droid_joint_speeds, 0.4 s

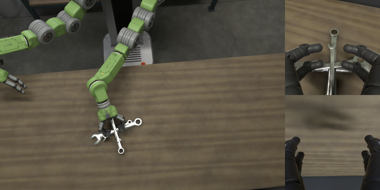R joints 46 59 48 22 135 148 -8, 560 -598 108, 34 0 -94, 0 100 0, 126, tips 18 -74 147, 18 74 147, -18 74 147, -18 -74 147. L joints -32 69 21 14 -18 -79 164, 813 -82 56, 78 22 -59, 28 -96 0, 37, tips 18 27 131, 18 -26 131, -18 -26 131, -18 26 131. Torso joints 466. Camera 966 34 1153, -29 3 -96, 9 100 1

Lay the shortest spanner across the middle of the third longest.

[0.00, 0.00, 0.00, 0.00, 0.00, 0.00, 0.00, 0.00, 0.000, 0.000, 0.000, 0.000, 0.000, 0.000, 0.000, 0.000, 0.000, 0.000, 0.000, 0.000, -0.16, -0.53, 0.82, 0.16, 0.21, -0.56, 0.03, 0.45, 0.000, 0.023, 0.029, 0.000, -0.023, 0.028, 0.000, -0.023, 0.028, 0.000, 0.023, 0.028, 0.000]
